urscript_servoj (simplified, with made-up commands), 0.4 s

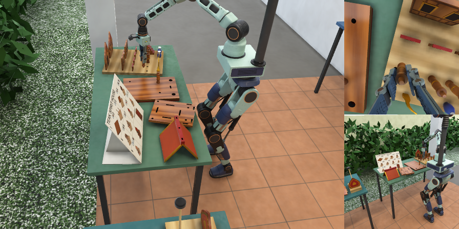R joints 46 60 36 77 -38 55 -24, 572 -253 846, 0 0 -100, 38 -93 0, 22. Torso joints 374. Base. Camera 702 1646 1903, -14 -76 -63, -99 15 4
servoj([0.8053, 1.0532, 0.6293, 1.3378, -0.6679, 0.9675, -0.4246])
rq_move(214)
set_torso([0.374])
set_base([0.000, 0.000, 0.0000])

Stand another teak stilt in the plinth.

servoj([0.5946, 1.1265, 0.6487, 1.1632, -0.6721, 1.0647, -0.3699])
rq_move(255)
